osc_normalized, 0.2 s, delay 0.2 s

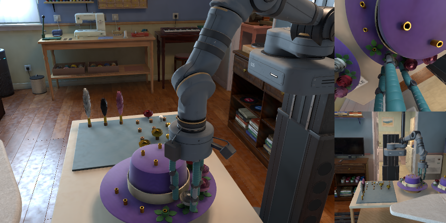R 479 304 856, 0 0 -100, 5 -100 0, 50. Camera 652 831 1336, -20 -89 -41, -98 22 0

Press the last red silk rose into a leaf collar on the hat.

[-0.001, 0.000, 0.082, 0.000, 0.000, 0.000, 0.22]
